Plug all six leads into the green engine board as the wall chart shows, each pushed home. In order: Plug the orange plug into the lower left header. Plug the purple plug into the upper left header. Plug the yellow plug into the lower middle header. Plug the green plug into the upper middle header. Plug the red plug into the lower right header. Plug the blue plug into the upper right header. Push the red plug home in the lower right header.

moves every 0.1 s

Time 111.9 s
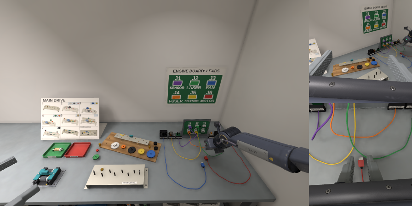C529 R580649377496587549600500509025e603564282 L419576297549508587585516450110e453545208

R501536478
R500526487500499500500
R500514493
R500505497
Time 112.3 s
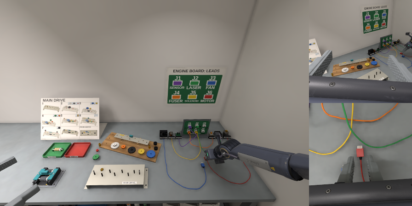C529 R580659372495587549600500510025e604564282 L419576296549508587585516450110e453545208

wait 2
R499499499
R499500500
R499503503
R499508506
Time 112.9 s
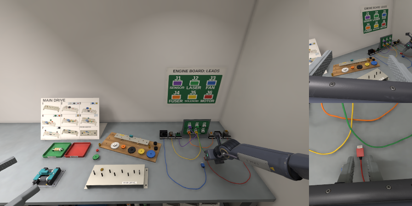C529 R580660373495587549599500510025e604565283 L419576297549508587585516450110e453545208

R499512507
R499514507
R499513506
R499511503
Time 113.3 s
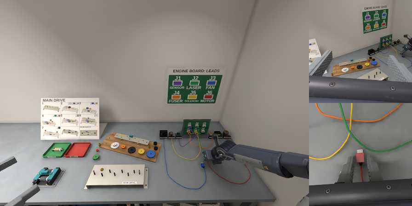C529 R580665376495587549599500510025e604569287 L419576296549508587585516450110e453545208

R500506501
hold
hold
R499499499500500500475
hold
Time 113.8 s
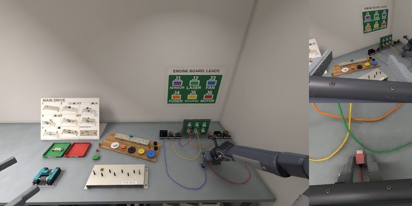C529 R580667376495587549599500510025e604569288 L419576296549508587585516450110e453545208

hold
R500499499
hold
hold
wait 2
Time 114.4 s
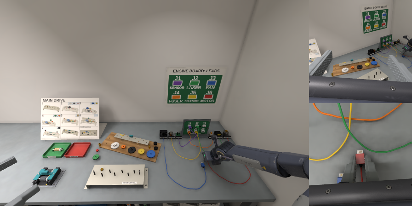C529 R580667376495587549599500510016e604569288 L419576296549508587585516450110e453545208

R500493501
R501486504
R503476510500501500500
R507470519500502500500
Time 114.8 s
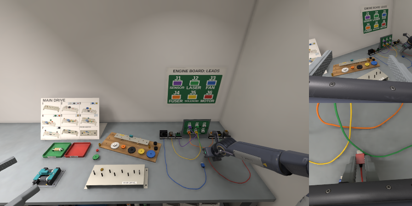C529 R581660379495587549600500509016e604569287 L419576296549508587585516450110e453545208

R513472530500503500500
R517479538500505500500
R516487545500505500500
R512493546501504500500
